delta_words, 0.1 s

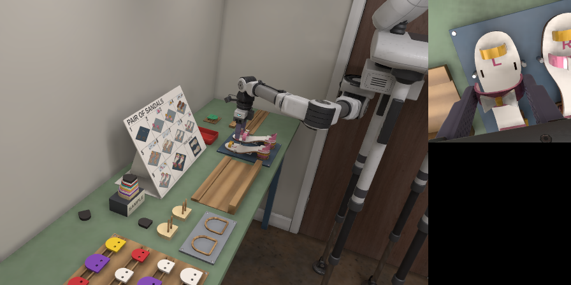R 187 670 1366, 0 100 0, 39 -1 92, 56. Base. Camera 761, 5 47 88, 99 -11 0

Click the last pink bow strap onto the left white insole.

R right 1 down 26 near 2 ccw 1 close 10 B500500500
